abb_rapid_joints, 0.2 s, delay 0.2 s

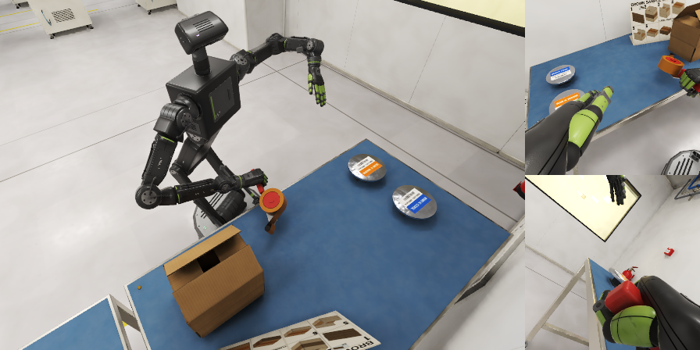R joints 5 59 -50 124 27 -7 13, 348 -91 866, 34 46 -82, 49 66 57, 0, tips 45 67 94, 19 30 86, 6 31 77, -8 26 76, -18 27 83. L joints 57 86 -42 112 118 -74 4, 366 299 1109, -30 -33 -89, -85 52 9, 29, tips 56 -104 74, 27 -144 97, 4 -153 102, -18 -144 98, -39 -120 89. Torso joints 459. Base. Camera 773 -808 1851, -34 57 -75, 87 49 -3
T_ROB_R: MoveAbsJ [5.3,58.9,-49.7,123.7,26.8,-6.6,13.3], vmax, fine, tool0;
T_ROB_R: g_MoveTo 0.0;
T_ROB_R: Set_thumb [44.9,67.3,94.2];
T_ROB_R: Set_index [19.0,29.5,85.7];
T_ROB_R: Set_middle [5.6,30.6,76.7];
T_ROB_R: Set_ring [-7.7,25.8,76.2];
T_ROB_R: Set_little [-17.5,27.0,82.9];
T_ROB_L: MoveAbsJ [56.9,85.6,-41.5,112.0,118.5,-74.2,3.8], vmax, fine, tool0;
T_ROB_L: g_MoveTo 29.5;
T_ROB_L: Set_thumb [55.8,-104.1,74.1];
T_ROB_L: Set_index [26.5,-143.6,96.8];
T_ROB_L: Set_middle [3.8,-153.5,102.1];
T_ROB_L: Set_ring [-17.9,-144.3,97.8];
T_ROB_L: Set_little [-39.3,-120.4,88.5];
Set_torso [459.5];
Set_base [0.0,0.0,0.0];

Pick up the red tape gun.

T_ROB_R: MoveAbsJ [-4.1,45.4,-29.1,130.4,21.6,-15.3,19.7], vmax, fine, tool0;
T_ROB_R: Set_thumb [46.2,77.4,84.9];
T_ROB_R: Set_index [19.0,31.2,80.4];
T_ROB_R: Set_middle [5.4,31.2,73.9];
T_ROB_R: Set_ring [-8.3,25.9,72.0];
T_ROB_R: Set_little [-15.3,27.1,82.8];
T_ROB_L: MoveAbsJ [56.9,85.7,-41.6,112.0,118.5,-74.1,3.7], vmax, fine, tool0;
T_ROB_L: g_MoveTo 28.9;
T_ROB_L: Set_thumb [55.8,-103.7,74.2];
T_ROB_L: Set_index [26.3,-143.3,97.0];
T_ROB_L: Set_middle [4.0,-153.0,102.4];
T_ROB_L: Set_ring [-17.5,-144.7,97.6];
T_ROB_L: Set_little [-40.0,-123.1,85.0];
Set_base [-0.1,0.0,0.0];
